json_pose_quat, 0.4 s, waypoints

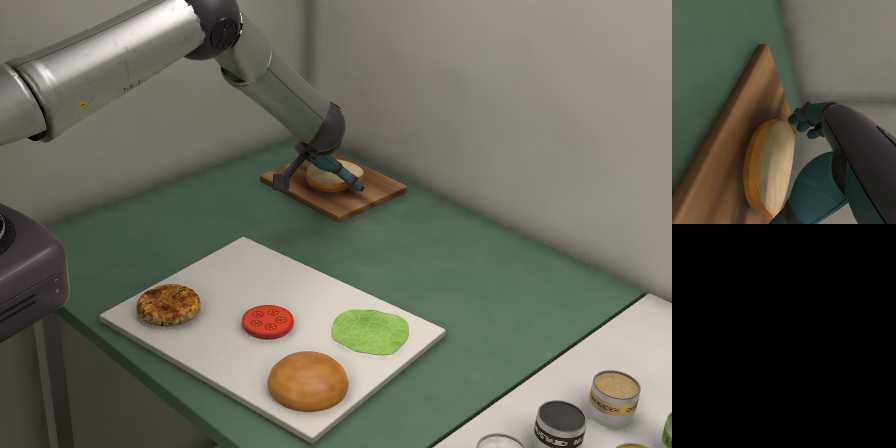R 823 2 895, 64 -19 -74, 33 94 3, 96, tips 15 -18 119, 21 113 120, 4 113 121, -13 111 119, -28 110 98. Base. Camera -470 -823 1653, 74 47 -49, 55 -83 4
{"arm": {"position": [0.823, 0.002, 0.895], "rotation": [0.356, 0.160, 0.920, -0.043], "gripper": 0.096, "thumb": [0.015, -0.018, 0.119], "index": [0.021, 0.113, 0.120], "middle": [0.004, 0.113, 0.121], "ring": [-0.013, 0.111, 0.119], "little": [-0.028, 0.110, 0.098]}, "base": [0.000, 0.000, 0.000]}

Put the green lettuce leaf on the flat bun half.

{"arm": {"position": [0.814, -0.005, 0.919], "rotation": [0.351, 0.178, 0.919, -0.041], "thumb": [0.015, -0.021, 0.118], "index": [0.021, 0.114, 0.119], "middle": [0.004, 0.115, 0.120], "ring": [-0.013, 0.114, 0.117], "little": [-0.028, 0.112, 0.097]}}
